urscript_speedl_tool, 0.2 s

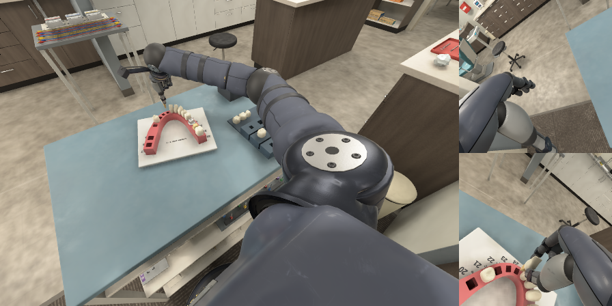R -261 442 618, 1 100 0, -45 1 89, 5, tips 15 33 124, 16 61 125, 6 45 62, -10 43 56, -22 42 51. L -470 252 -9, 0 100 0, 78 0 -62, 96, tips 15 12 123, 21 -106 124, 4 -106 125, -13 -107 122, -28 -104 102. Base. Head -52 52. Camera 562, 0 79 62, 100 0 0

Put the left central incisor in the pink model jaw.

speedl(in_tool([0.002, 0.000, 0.067, 0.00, 0.01, 0.02]), a=5) # right
rq_move(255) # right
set_thumb([0.000, 0.000, 0.000]) # right
set_index([0.000, 0.000, 0.000]) # right
set_middle([0.000, 0.000, 0.000]) # right
set_ring([0.000, 0.000, 0.000]) # right
set_little([0.000, 0.000, 0.000]) # right
speedl(in_tool([0.000, 0.000, 0.000, 0.00, 0.00, 0.00]), a=5) # left
rq_move(0) # left
set_thumb([0.000, 0.000, 0.000]) # left
set_index([0.000, 0.000, 0.000]) # left
set_middle([0.000, 0.000, 0.000]) # left
set_ring([0.000, 0.000, 0.000]) # left
set_little([0.000, 0.000, 0.000]) # left
set_base([0.000, 0.000, 0.00])
set_head([0.00, 0.00])
